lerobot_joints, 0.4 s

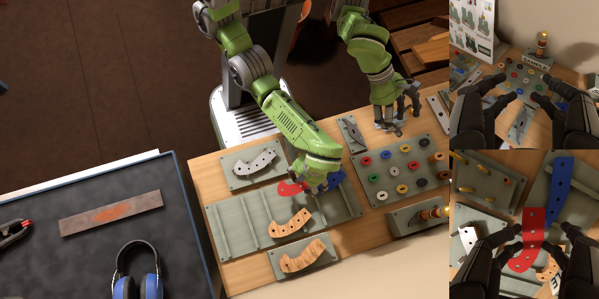R joints -15 -13 76 41 48 -131 38, 502 -84 67, 1 0 -100, 90 43 1, 64, tips 17 -11 147, 18 69 147, -18 39 146, -18 -9 147. L joints -27 -43 65 109 102 117 -91, 459 180 230, 68 36 -64, 47 -88 0, 60, tips 18 38 147, 18 -38 147, -18 -20 147, -18 20 147. Torso joints 766. Base. Camera 637 -368 1082, -28 8 -96, 30 95 -1
{"right_j1.pos": -15.1, "right_j2.pos": -12.9, "right_j3.pos": 76.2, "right_j4.pos": 41.4, "right_j5.pos": 47.9, "right_j6.pos": -131.2, "right_j7.pos": 37.7, "right_grip.pos": 51, "right_thumb_x.pos": 17.2, "right_thumb_y.pos": -10.7, "right_thumb_z.pos": 146.7, "right_index_x.pos": 18.4, "right_index_y.pos": 69.5, "right_index_z.pos": 146.9, "right_middle_x.pos": -18.4, "right_middle_y.pos": 38.6, "right_middle_z.pos": 146.4, "right_ring_x.pos": -18.4, "right_ring_y.pos": -9.1, "right_ring_z.pos": 146.5, "left_j1.pos": -27.2, "left_j2.pos": -43.2, "left_j3.pos": 65.2, "left_j4.pos": 109.5, "left_j5.pos": 101.5, "left_j6.pos": 117.5, "left_j7.pos": -91.4, "left_grip.pos": 47, "left_thumb_x.pos": 18.4, "left_thumb_y.pos": 38.1, "left_thumb_z.pos": 147.0, "left_index_x.pos": 18.4, "left_index_y.pos": -37.6, "left_index_z.pos": 146.6, "left_middle_x.pos": -18.4, "left_middle_y.pos": -19.7, "left_middle_z.pos": 146.9, "left_ring_x.pos": -18.4, "left_ring_y.pos": 19.6, "left_ring_z.pos": 146.9, "t1.pos": 766.0, "forward.pos": 0.0, "left.pos": 0.0, "turn_left.pos": 0.0}

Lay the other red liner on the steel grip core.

{"right_j1.pos": -6.7, "right_j2.pos": -39.6, "right_j3.pos": 87.5, "right_j4.pos": 58.2, "right_j5.pos": 50.3, "right_j6.pos": -134.9, "right_j7.pos": 31.8, "right_grip.pos": 50, "right_thumb_x.pos": 17.1, "right_thumb_y.pos": -10.1, "right_thumb_z.pos": 146.5, "right_index_x.pos": 18.4, "right_index_y.pos": 69.7, "right_index_z.pos": 146.7, "right_middle_x.pos": -18.4, "right_middle_y.pos": 35.0, "right_middle_z.pos": 146.0, "right_ring_x.pos": -18.4, "right_ring_y.pos": -6.0, "right_ring_z.pos": 145.4, "left_j1.pos": -27.2, "left_j2.pos": -43.2, "left_j3.pos": 65.2, "left_j4.pos": 109.4, "left_j5.pos": 101.5, "left_j6.pos": 117.4, "left_j7.pos": -91.3, "left_grip.pos": 47, "left_thumb_x.pos": 18.4, "left_thumb_y.pos": 37.9, "left_thumb_z.pos": 147.0, "left_index_x.pos": 18.4, "left_index_y.pos": -37.2, "left_index_z.pos": 147.0, "left_middle_x.pos": -18.4, "left_middle_y.pos": -19.9, "left_middle_z.pos": 147.2, "left_ring_x.pos": -18.4, "left_ring_y.pos": 19.8, "left_ring_z.pos": 147.2, "t1.pos": 766.0, "forward.pos": 0.0, "left.pos": 0.1, "turn_left.pos": 0.0}
